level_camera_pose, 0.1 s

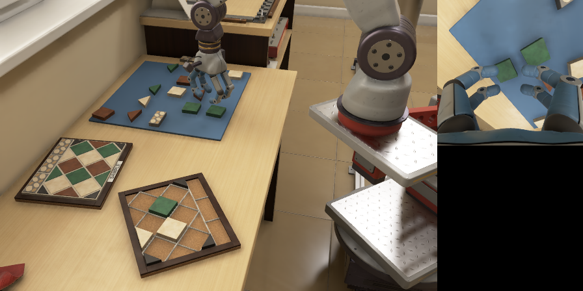R -26 612 1078, 0 100 -1, -71 1 71, 34, tips 19 -25 131, 18 25 131, -18 25 130, -18 -25 131. Base. Camera 670, 0 59 81, 100 0 0
R494653519500600499429501571034t500500500i500500500m500500500r500500500 B500500500

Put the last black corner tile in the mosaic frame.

R494653533500600500432500573034r500501500
